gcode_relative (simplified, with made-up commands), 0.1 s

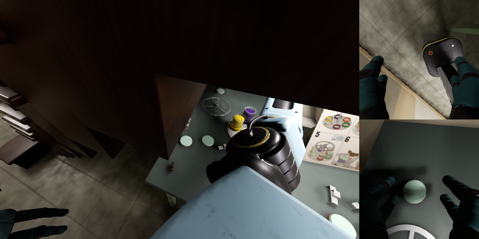R 400 -821 70, 32 -61 -72, -88 -47 0, 76, tips 19 -46 131, 19 46 131, -19 46 131, -19 -45 131. L 364 178 121, 0 0 -100, -34 -94 0, 112, tips 19 66 131, 19 -66 131, -19 -66 131, -19 66 131. Base. Head -47 46. Camera 108 -61 514, 47 -51 -72, -73 -68 0

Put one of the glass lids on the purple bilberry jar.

T1 G91 G1 X0.0 Y0.0 Z0.0 A0.0 B0.0 C0.0 S76.3
